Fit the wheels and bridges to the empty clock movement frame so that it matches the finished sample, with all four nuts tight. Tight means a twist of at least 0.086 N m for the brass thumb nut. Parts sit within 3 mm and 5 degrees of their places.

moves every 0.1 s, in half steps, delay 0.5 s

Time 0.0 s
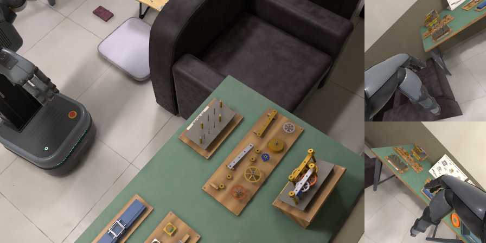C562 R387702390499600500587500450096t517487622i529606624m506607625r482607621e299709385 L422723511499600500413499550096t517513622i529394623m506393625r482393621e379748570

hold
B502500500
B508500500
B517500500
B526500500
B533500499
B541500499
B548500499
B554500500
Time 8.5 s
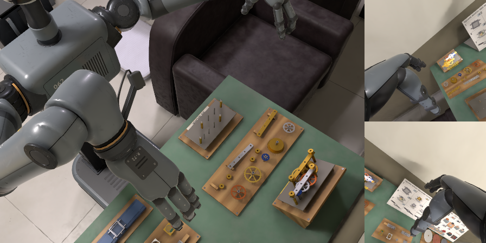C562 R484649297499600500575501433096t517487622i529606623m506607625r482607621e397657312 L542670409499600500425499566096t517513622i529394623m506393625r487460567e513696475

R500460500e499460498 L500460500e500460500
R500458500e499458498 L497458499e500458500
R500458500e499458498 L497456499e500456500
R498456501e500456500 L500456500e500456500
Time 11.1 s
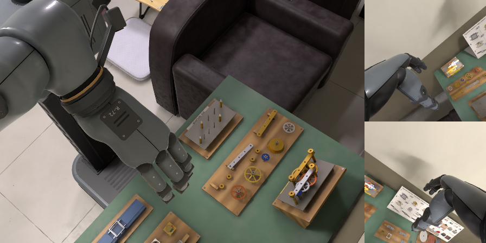C562 R483621300501600502575501434084t517496624i528595625m506597625r483597621e393626307 L543642407499600500428499570084t517504624i528404625m506403625r487460567e510661481

R493600536514494496500t500509500i499495500m500495500r500495500 L515602475499522498500i500502500m500503500e489564490
R493600536513492495500t500502500i500496500m500495500r500495500 L515602475500522500500t500487499i499507499m500508499r500499498
R493602536513492495500t500502500r500498500 L516604472498522501500t500499500i500501500m500501500r500499500
R493600536514494496500t500502499i500497499 L515604470497524499500i500498500m500498500r500500501
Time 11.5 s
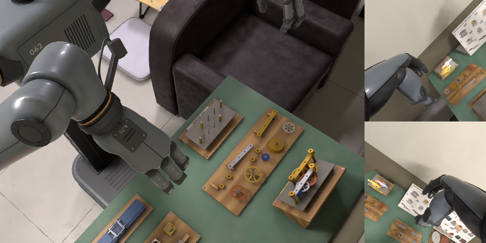C562 R482642308505599511579503438055t517510624i527581625m506582625r484582621e385638300 L546664401499600500441500581060t517493624i527416625m506416625r487460567e507671487

R493600536514494496500t501511498i499493499m500496499 L516604472499524498500
R496602537514492496500t500501500i500499500m500499500 L517602474499522498500
R495602535514494496500i500502501m500501500 L514602473499522498500
R493602536514494496500 L514604473500524500500
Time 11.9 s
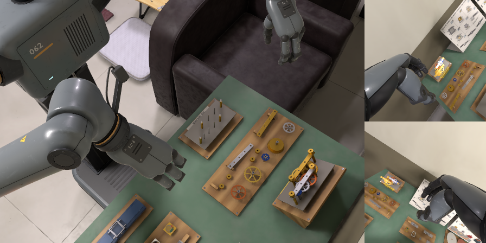C562 R481664316508598520582505443034t517522624i526572625m506572625r485572621e378649297 L550686396500600499456501590052t517488624i527419625m506419624r487460566e504684486

R493600536513494495500i500502500 L516602472500524500500
R494602538513492495500 L516602472497522499500
R494602538514492496500 L514602473497522499500
R494602538514494496500 L514604473499522498500
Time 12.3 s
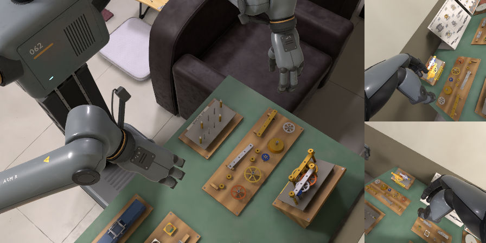C562 R480686324509595530585508448023t518528623i525566624m506568624r485571621e372660296 L553709390500600498472502596055t517489624i527417625m506418624r487460567e502692483

R495600535514494496500 L516602472499522498500
R495600535514494496500 L514602473499524498500
R495602535514494496500 L512602477499524498500
R493602536512494497500 L509598483497522499500
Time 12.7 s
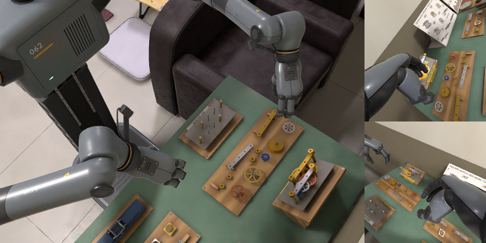C562 R479708333511591540588510454030t517524623i526570625m506570625r485571621e368671296 L557731384499600498489502599055t517489624i527417625m506417624r487460567e502699476

R493602536512494497500 L507588492497518499500
R496602537514494496500 L502566496499514498500
R497602534514494496500 L500540500502510499500
R496600525512494497500 L498518501
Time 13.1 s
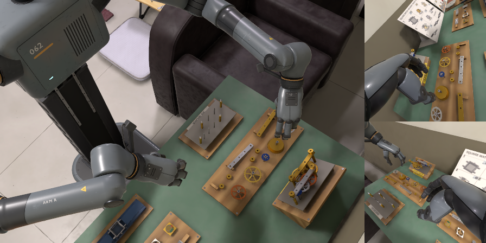C562 R478730341510586550591513459030t517523623i526570625m506570625r485571621e367682299 L560754378499600497507503600055t517489624i527417625m506417624r487460567e502704464

R497590515511494498500
R498568508508496498500
R499542503505498497500
R500520500502500499500
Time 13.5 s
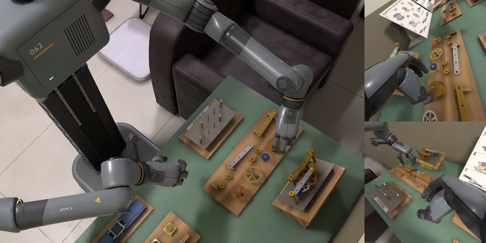C562 R477752349509580559593515466030t517523623i526570625m506570625r485571621e367695304 L562773375498600496520504598055t517489624i527417625m506417624r487460567e502706452

R500506500
hold
hold
L502510503
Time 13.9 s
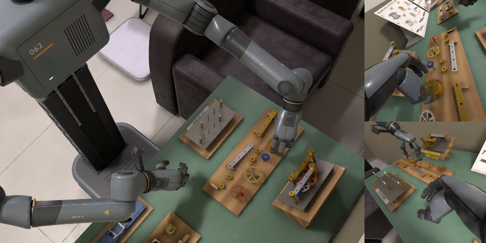C562 R476771354507575566594516472030t517523623i526570625m506570625r485571621e368706311 L561775376499600497523504597055t517489624i527417625m506417624r487460567e502706450

L504522507498498501500
L503530505
L501530502
L500522500
